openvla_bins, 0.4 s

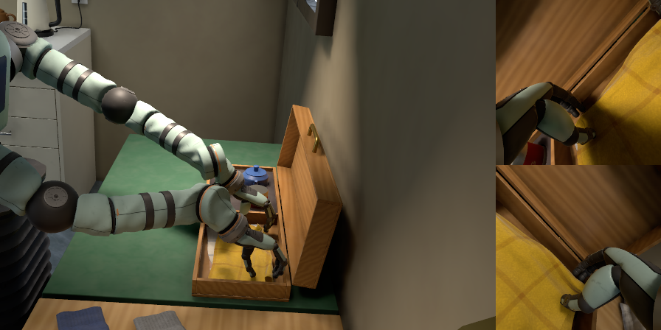R 34 224 1159, 8 91 40, 100 -8 -3, 34, tips 13 16 104, 18 63 106, 4 63 105. L 23 152 1345, 6 91 40, -100 6 2, 30, tips 13 -18 105, 18 -60 106, 4 -60 105. Base. Camera 1483, 8 -91 -40

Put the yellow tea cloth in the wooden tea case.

130 130 129 129 120 145 107 128 128 128 128 128 128 128 128 128 128 128 128 128 128 128 94 128 128 127 128 128 128 128 128 128 128 128 128
